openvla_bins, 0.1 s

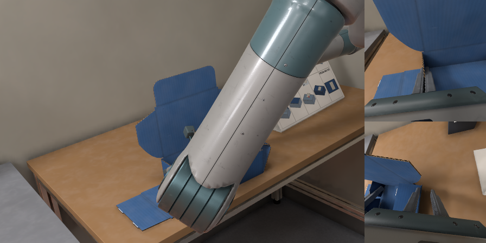R 200 19 1290, -44 75 50, 80 7 60, 36. L -36 165 1168, -40 32 86, 82 -30 49, 3. Base. Camera 1402, -10 -92 -38

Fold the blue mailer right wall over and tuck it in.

121 129 122 136 128 134 107 128 128 128 128 128 128 0 128 128 128
